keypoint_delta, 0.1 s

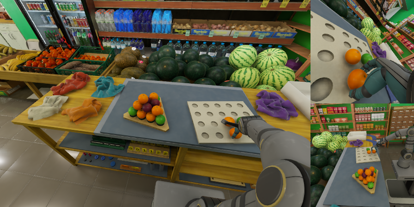R 410 524 340, 4 100 4, 72 -5 69, 56, tips 12 5 105, 18 73 105, 3 74 105. Base. Camera 577, 0 69 73, 100 0 0

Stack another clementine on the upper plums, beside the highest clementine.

R500504500506500506495501495t500504500i500495500m500495500 B500500500
